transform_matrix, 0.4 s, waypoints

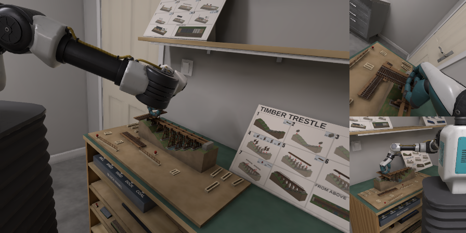R 428 -462 138, 4 8 -100, 74 66 8, 0, tips 18 39 106, 19 51 108, 7 45 63, -10 42 56, -22 41 51. Base. Camera -507 -541 462, 95 -2 -32, 1 -100 9
matrix: -0.669 0.742 0.039 0.428 0.742 0.665 0.082 -0.462 0.035 0.084 -0.996 0.138; gripper: 0.000; thumb: 0.018 0.039 0.106; index: 0.019 0.051 0.108; middle: 0.007 0.045 0.063; ring: -0.010 0.042 0.056; little: -0.022 0.041 0.051
base: 0.000 0.000 0.000

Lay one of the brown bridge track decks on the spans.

matrix: -0.391 0.918 0.065 0.450 0.920 0.387 0.066 -0.468 0.036 0.086 -0.996 0.139; thumb: 0.019 0.044 0.104; index: 0.020 0.046 0.105; ring: -0.010 0.042 0.057; little: -0.021 0.041 0.051
base: 0.000 0.000 0.001
